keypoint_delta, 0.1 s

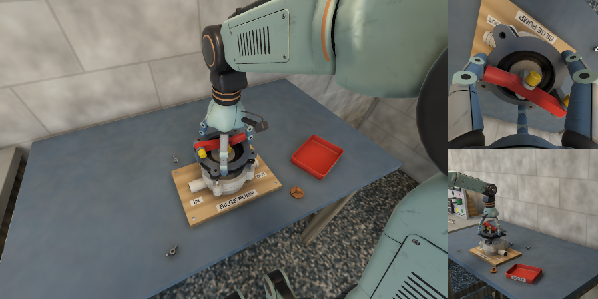R 2 385 367, -1 100 0, -91 -1 -42, 134, tips 0 -73 149, 67 35 148, -68 35 148. Base. Camera 546, 0 73 68, 100 0 0

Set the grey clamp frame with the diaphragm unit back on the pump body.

R503508503489499494515501506t500508502i475492504m525492505
